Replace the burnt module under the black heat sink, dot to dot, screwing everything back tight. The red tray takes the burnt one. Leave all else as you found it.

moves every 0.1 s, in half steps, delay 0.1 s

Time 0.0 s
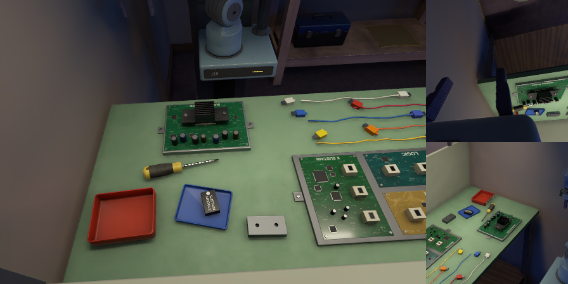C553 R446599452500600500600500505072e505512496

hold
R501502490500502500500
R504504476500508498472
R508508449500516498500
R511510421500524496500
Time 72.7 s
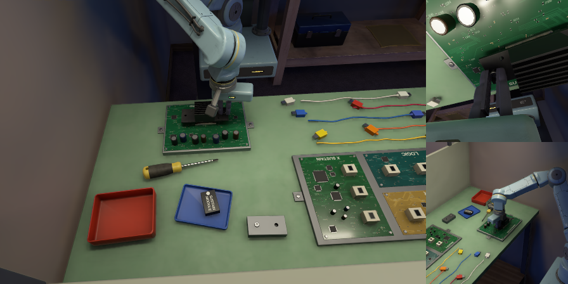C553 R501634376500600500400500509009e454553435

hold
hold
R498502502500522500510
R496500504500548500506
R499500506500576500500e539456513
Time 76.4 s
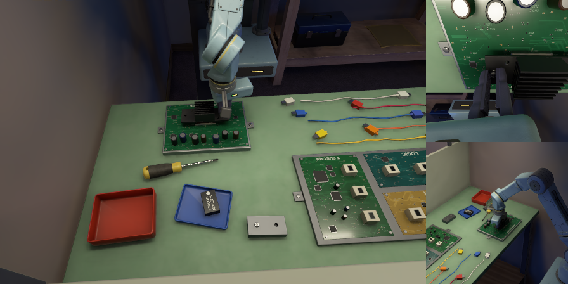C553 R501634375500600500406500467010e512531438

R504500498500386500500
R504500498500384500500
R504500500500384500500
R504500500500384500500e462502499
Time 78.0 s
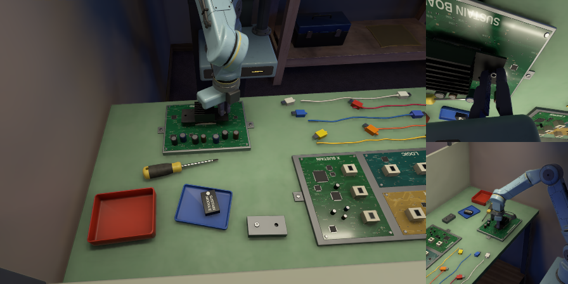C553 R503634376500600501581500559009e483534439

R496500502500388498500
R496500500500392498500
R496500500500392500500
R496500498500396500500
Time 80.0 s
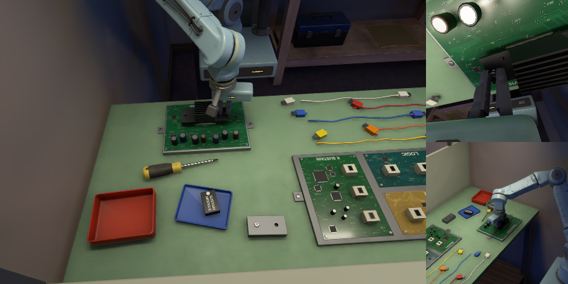C553 R501634376501600500400500509009e453554435

R500502500500500500500
hold
R500500500500502500500
R498498500500516500500
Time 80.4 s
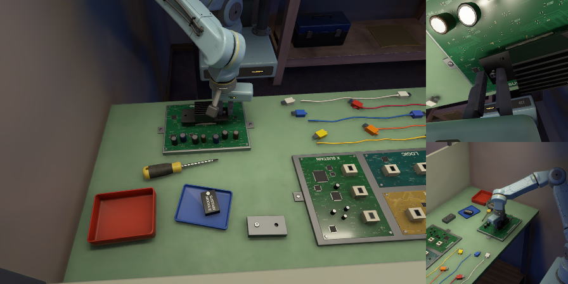C553 R501634376500600500400500509015e454554435

R496498502496532500500
R496500504488552503500e530458517
R500500504483568508500e571424526
R502498502477572512500e603414525
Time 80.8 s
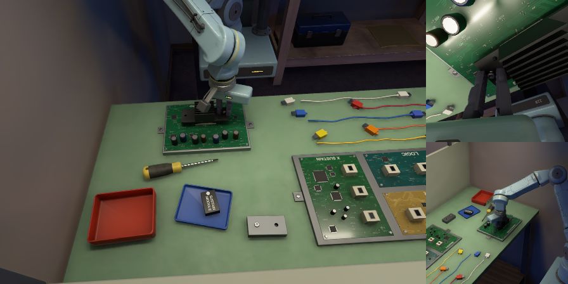C553 R500634376497600495408499538015e456550437

R500498502474570518500e620422522
R498496502472568525500
R500496500475562530500
R498498500477558532500
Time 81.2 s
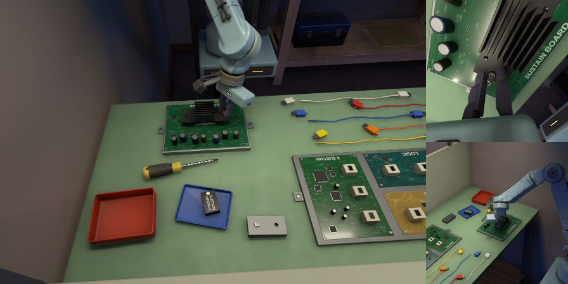C553 R500634377476596483439499579015e480534441

R502496500481548532500
R502496500486538527485
R502500498493520517500
R502500498499506506500
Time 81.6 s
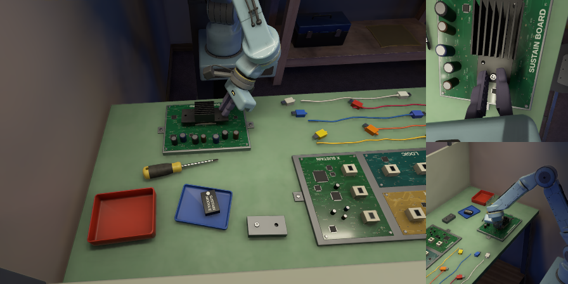C553 R500633376451586484468500595010e494533437

hold
hold
hold
R500498500
R500494500
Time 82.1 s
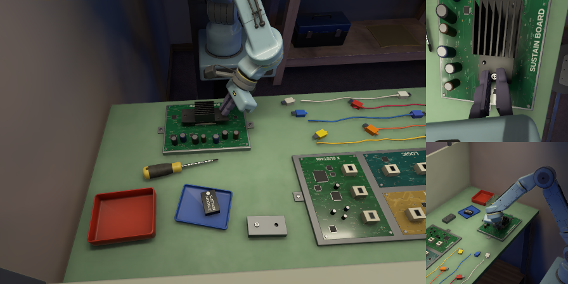C553 R501633376450585484469499595009e496534436

R500484500500496500500
R500474500500492500500
R501462494500484500500
R504458480500474500500
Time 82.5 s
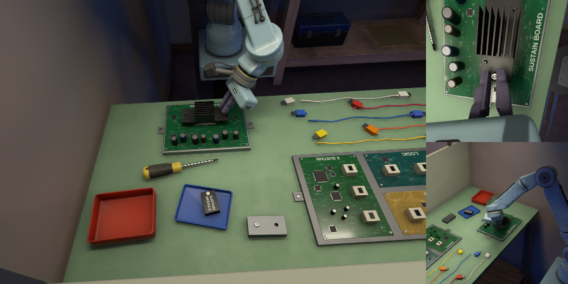C553 R501630376450585483466499594009e496532438

R514466451500470500500
R523480424500468500500
R531494401500468500500
R536498386500466500500
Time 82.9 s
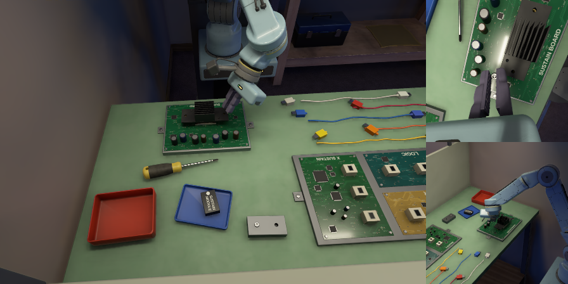C553 R503623366455585473447499585009e496531439

R538502380500466500500
R538504380498466500500e502562434
R538510384498466500500
R538516382498466500500
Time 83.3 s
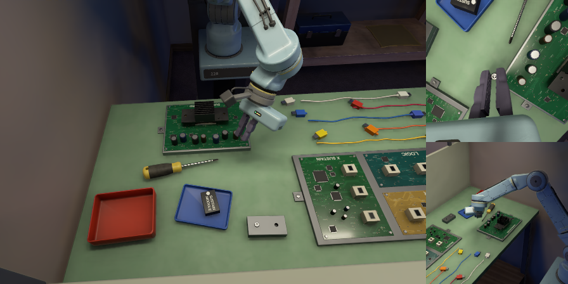C553 R511623341463585463428499569009e497543425

R538520384498466500500
R536524386498466498500
R533524397500470498500
R528520413498476500500
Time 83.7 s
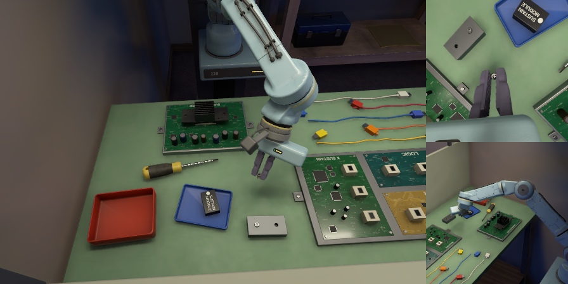C553 R519627316474585455413499549009e501561411

R528516425498478500500
R522522434500480500500
R517524446500484500500
R511520469498490500500
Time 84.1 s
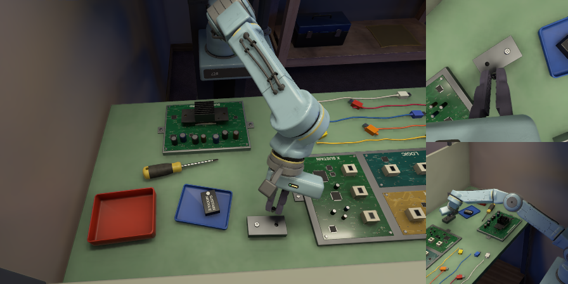C553 R524632299482585451406499533009e509580401

R507516487
hold
hold
hold
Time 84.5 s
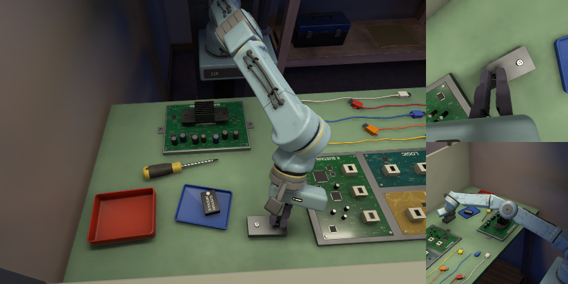C553 R525635294484585450404499529009e513588399

hold
R500502500
R500506500
R502510500
R502512500
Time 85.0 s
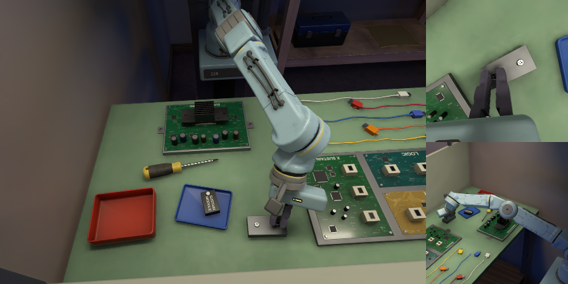C553 R526636294484585450404499529009e513588399

R502514502
R500512500
R500508500
R500506500
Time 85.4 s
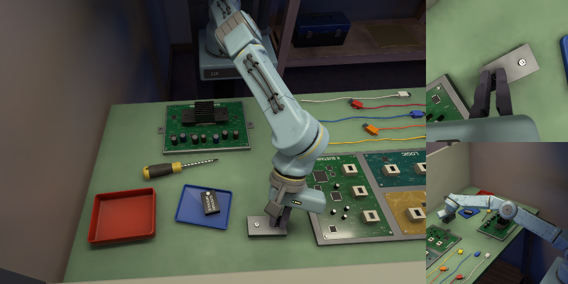C553 R526638294484585450404499529009e513589399

hold
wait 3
R500500500500500500510
R500500500500500500506
hold
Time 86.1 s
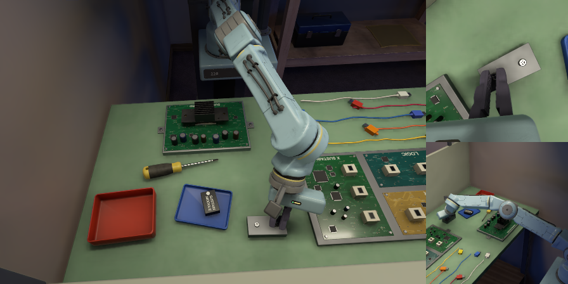C553 R526639295484585450404499529010e512589399

hold
hold
R498498500
R496496502
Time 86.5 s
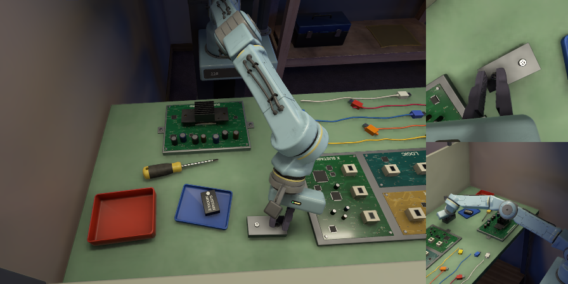C553 R526639295484585450404499529015e512589399

R496494502
R498490500
R498484500
R497478508502502498500
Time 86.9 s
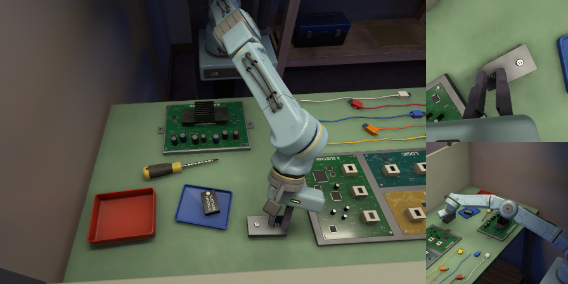C553 R525637295484585450404499529015e512588399

R487480529503510494500e463458511
R474486552505520488540
R462486574509526483540
R460484588512530481540
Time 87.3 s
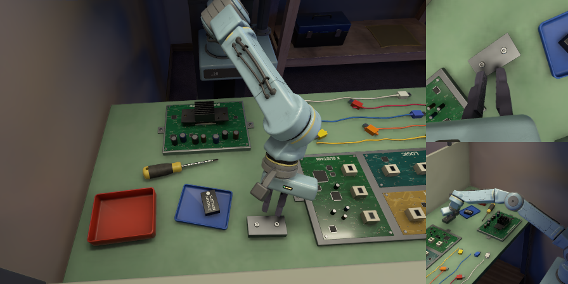C553 R521633303485587454408505539019e504579402

R455484600514536479538
R451482609514540477500
R450482615516544477500
R448482619516546478500e436432568
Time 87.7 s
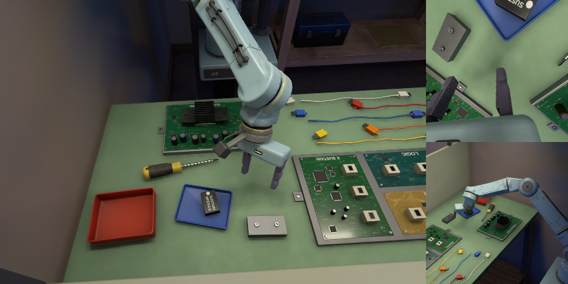C553 R511629326489593466424514563063e489560413

R450486617516546480500
R448490617519546482500
R450494619521546482500
R452496617519546484500
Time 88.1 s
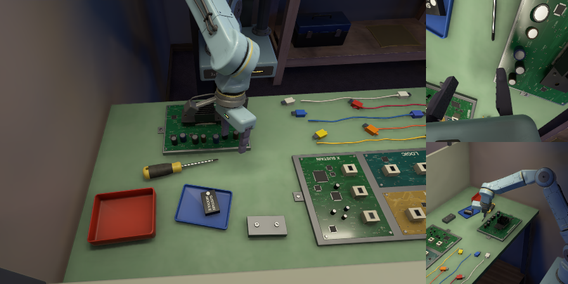C553 R501626352493598481452514587063e477545428

R452498613519546488500
R455496606519544490500e474464565
R462496592517540490500
R472496565513528493500
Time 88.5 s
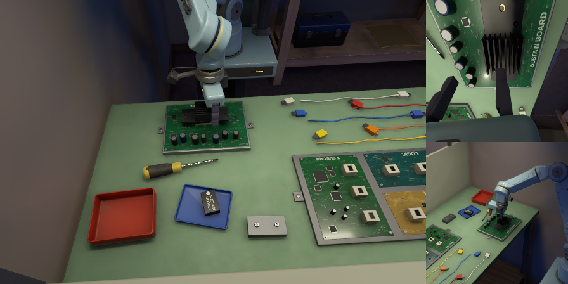C553 R491625376498600495485504599063e471535444

R485498535508516495500
hold
R498500502
hold
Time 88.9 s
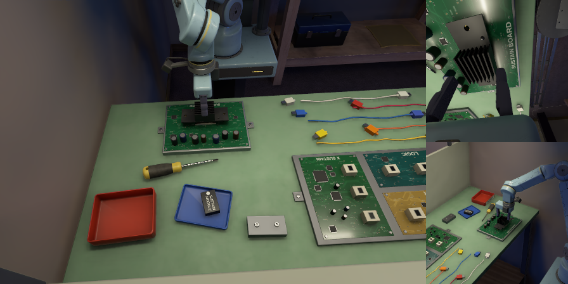C553 R488625383500600500496500600063e469532450

hold
R500504500
R500510500
R500518498500502500500
R500524498
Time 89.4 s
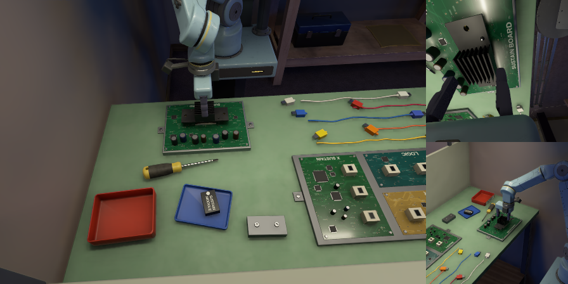C553 R488626383500600500495500600063e469533450

R500526500
R500524500
R500516500
R500512500500500500495
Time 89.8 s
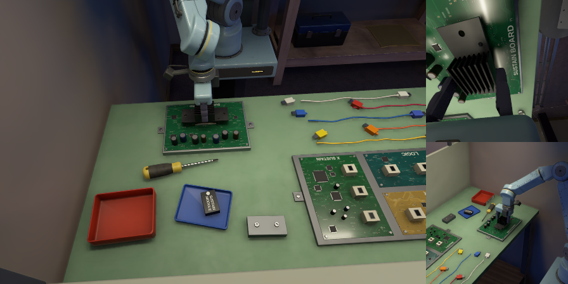C553 R488631382500600500496500600063e468535447

R500506496
R499502492
hold
hold
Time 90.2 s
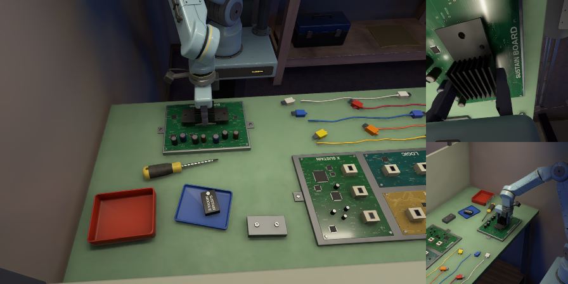C553 R488633382501600500496500600058e467536446

R500500500500500500486
hold
hold
hold
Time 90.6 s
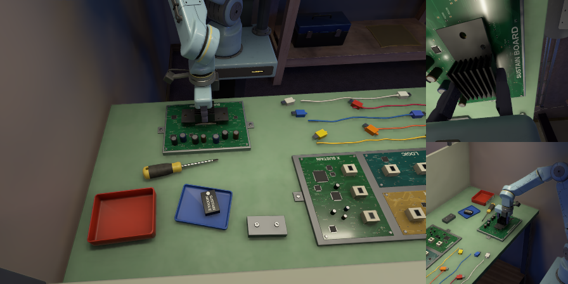C553 R488633381501600500496500600052e467536446

hold
R500500500500500500490
hold
hold
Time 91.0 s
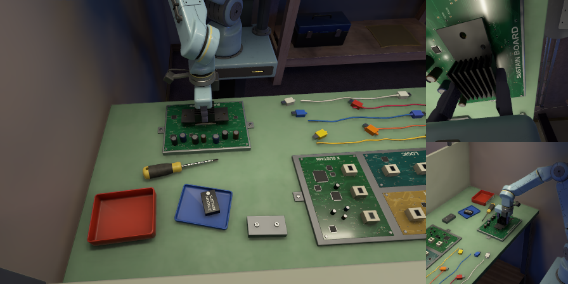C553 R488633381501600500496500600051e467536446

R500496500
R500492500
R500482500
R502474500
R506468499500502500500
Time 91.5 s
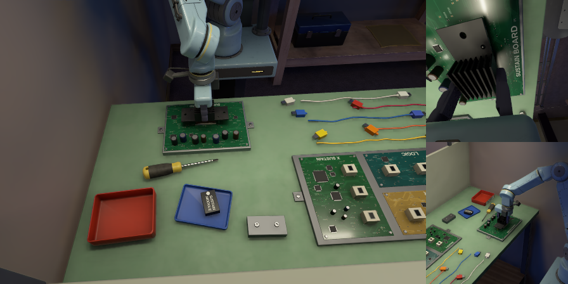C553 R488631381501600500496500600051e468535446

R514468497500508500500
R544474494500522500500
R576482491500538500500
R605486485500552500500
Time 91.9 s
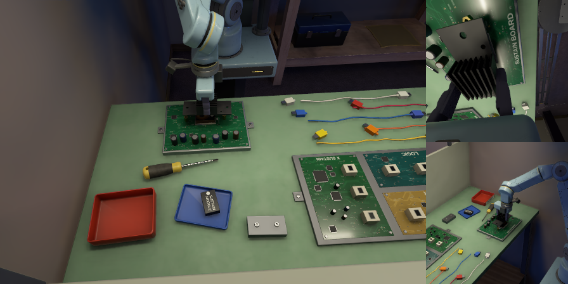C553 R492625381501600501505499600051e472532448

R623490481500562500500e567500466
R627496479500564502500e569506460
R627500479498566500500
R624506477498566500500
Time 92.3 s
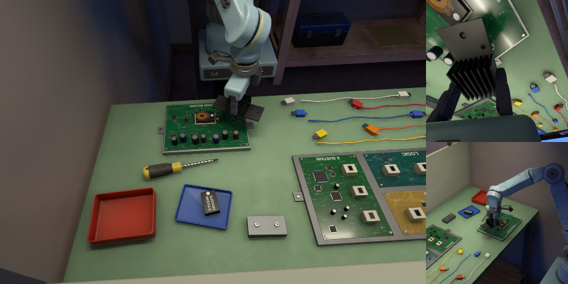C553 R517623377500600501547499588051e486532440

R614514478500564500500
R590528478500564500500
R563538482500562500500
R531550487500550500500
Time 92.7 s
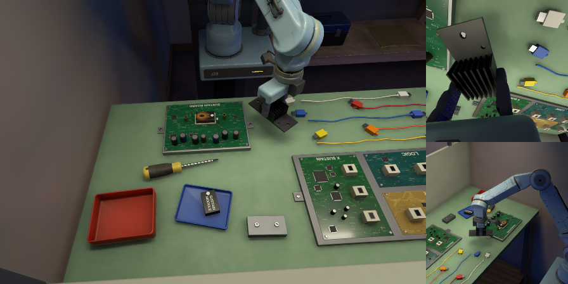C553 R541627372500600501583500556051e502536432

R511558491498534500500
R500552496498520500500
R500538500
R500522500
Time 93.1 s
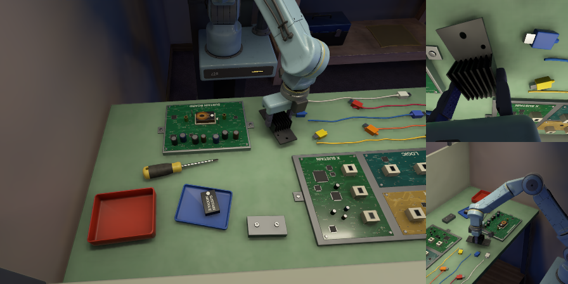C553 R546638370500600500595500531051e508542426

R500510500
hold
R500500500
hold
hold
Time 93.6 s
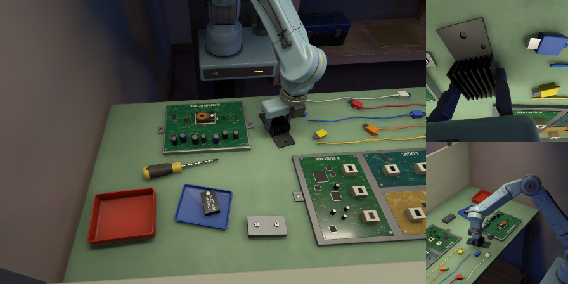C553 R546641370500600500595500530051e508543425

R498500500500500500510
R498500500500500500506
hold
hold
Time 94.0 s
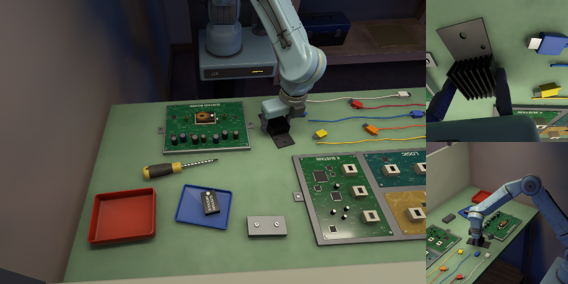C553 R545641370500600500595500530059e508543425

R502500502500500500503
R504500502
R506496501
R504490500
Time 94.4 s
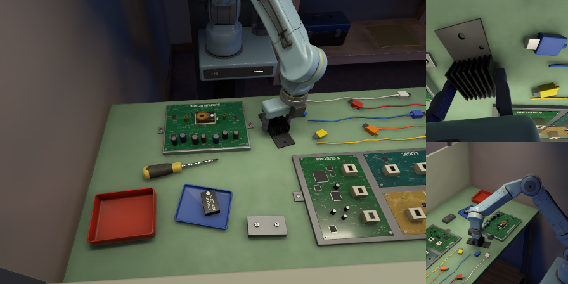C553 R546641370500600500595500531060e508543425

R500476500500502500500
R500460500500504498500
R496450498501516494500e481484518
R490450495503534488500
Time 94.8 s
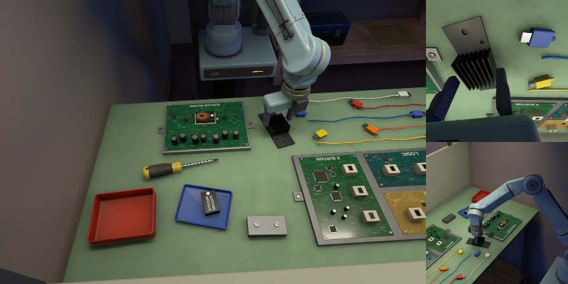C553 R546635370501600500596499528060e508541427

R469460493507552483500
R445470493510568477500
R419480493514578475483
R401486495518580474500
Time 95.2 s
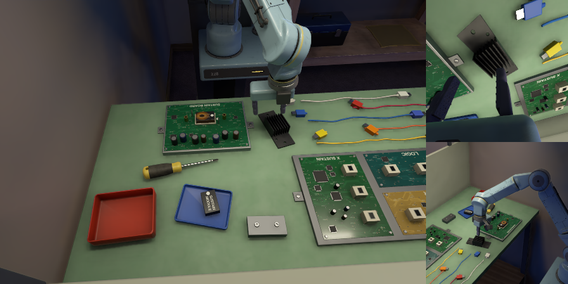C553 R537627368516599502597485484060e500537431

R394490499522580474500
R388496500526578474500
R390502502530576473500e425510513
R390510502534574475500e426518506
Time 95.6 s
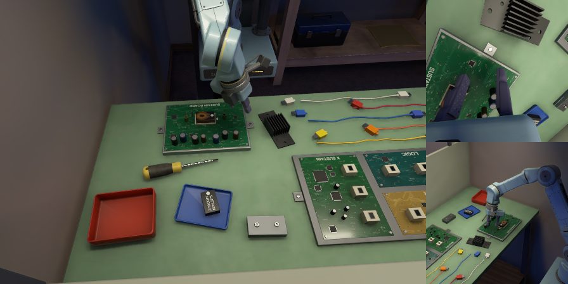C553 R514625368537593503566476429043e486536436

R392516503536572477500e434524502
R404520504536566477500
R430520504530552481500
R456516502523536486500
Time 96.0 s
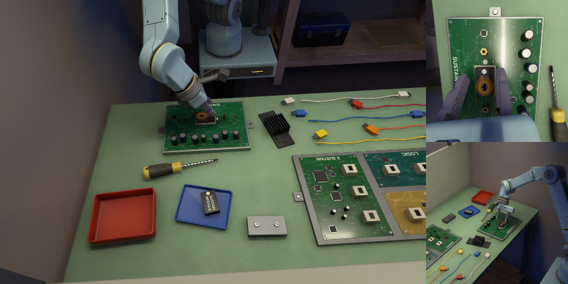C553 R492628370554584503517492402043e471540437

R482510502513520493500
R494506501
hold
hold
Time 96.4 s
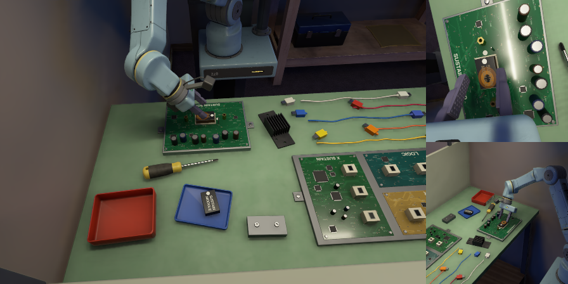C553 R488630370559581502504500400043e467543436

hold
R500506500
R500516500
R500524500
R500528500
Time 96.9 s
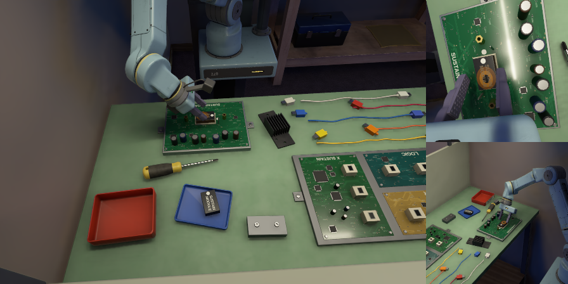C553 R488633370558581502504500400043e467544435

R500522500
R500514500500500498496
R500506504
R501502508
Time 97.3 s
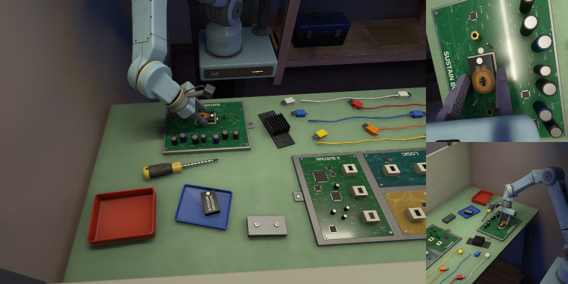C553 R488637370559581502504500400040e466546434

hold
hold
R500500500502500502461
hold
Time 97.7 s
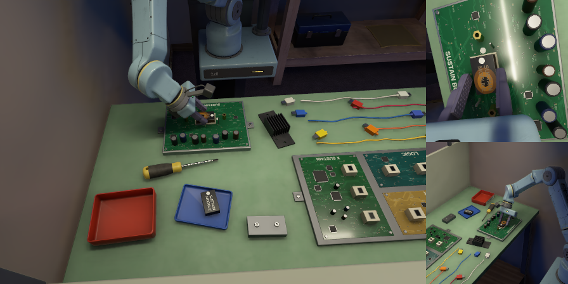C553 R488637371559581502504500400037e465546434

R500500500500500500500
hold
hold
hold
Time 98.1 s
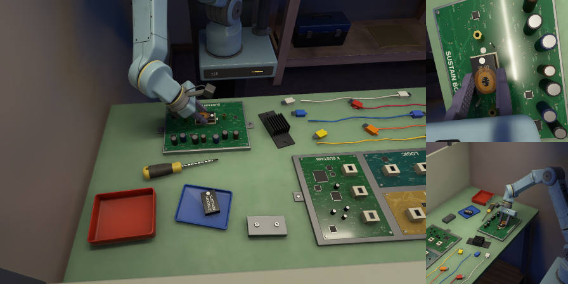C553 R488637371559581503504500400033e466546434

R500496500
R500492498
R500484498
R500476498
R500468500
R498464500500502500500
R496470498502510504500
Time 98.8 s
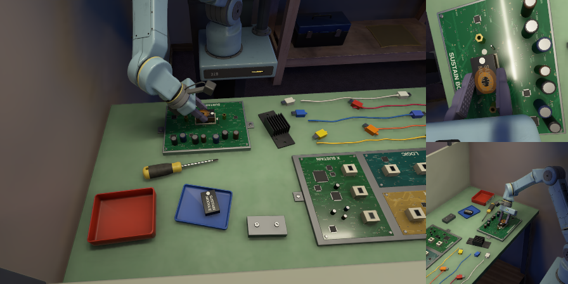C553 R488633371559581502504500400033e467544435

R493468493505518506500
R480464478505532512500
R464468455507544515500
R450476430507550515500
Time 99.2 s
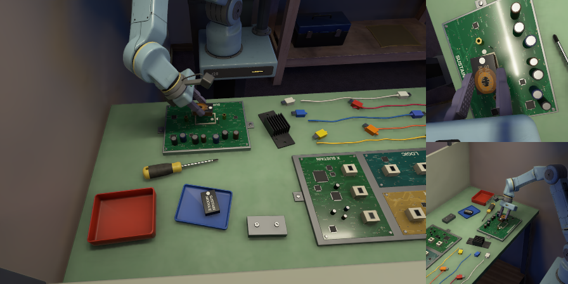C553 R486626368554584496490502401033e471539438

R436484409505552516500
R429488402503552514500
R429488402499554512500
R431492402497556508500e500546454
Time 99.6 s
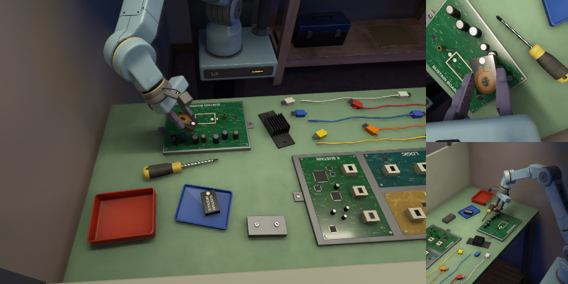C553 R473622351541590483453504412033e475543431

R433496403497554506500e498556450
R429502402495554507500e497566446
R433508403492554505500
R438510411490550503500
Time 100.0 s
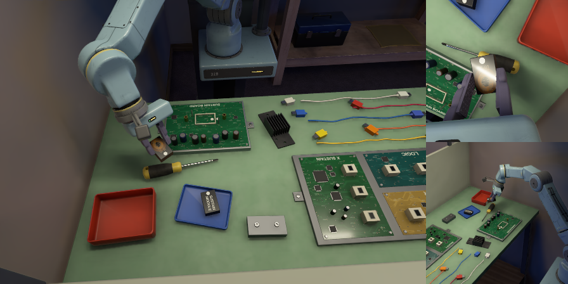C553 R458621330525591468422500438033e475555420

R447512422492542501500
R450510430490542499500
R452518434488548497500
R455524442484550497500
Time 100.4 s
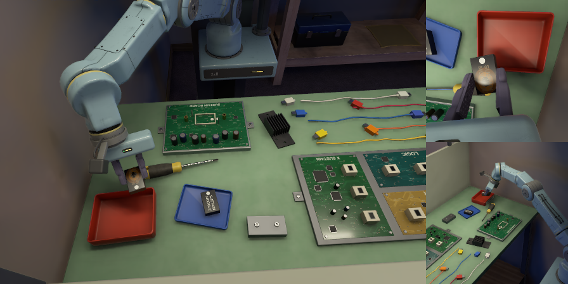C553 R446623313511589456405497468033e474574410

R464534451482548496500
R475536462484542495500
R486532477488530497500
R493524491492518497500
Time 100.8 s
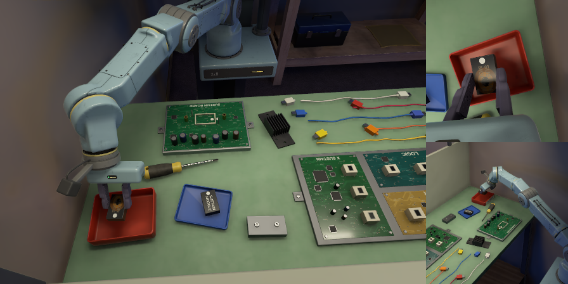C553 R438629302496583445400498504033e473587405

hold
hold
hold
R501506506
